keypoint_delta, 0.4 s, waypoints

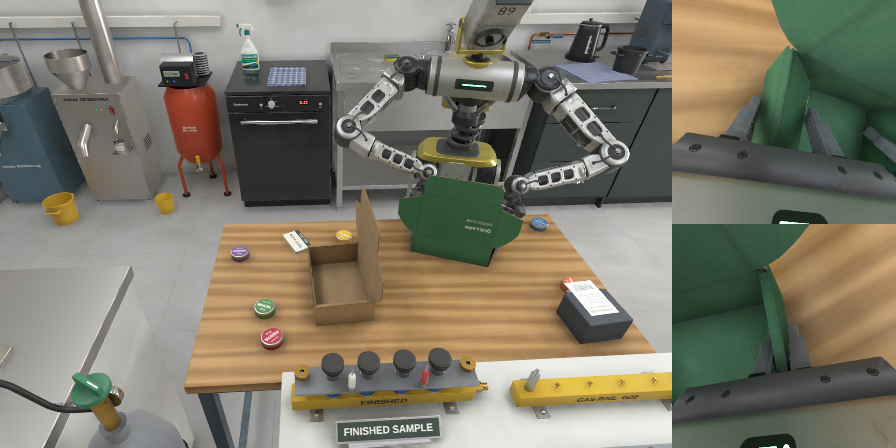R 265 859 1066, -15 85 -50, -95 1 30, 13. L 471 843 999, -43 79 -44, -90 -32 29, 57. Base. Camera 883, 0 61 80, 100 -1 0

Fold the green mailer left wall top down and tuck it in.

R501512501496498496496497496 L488497501559532483530492491
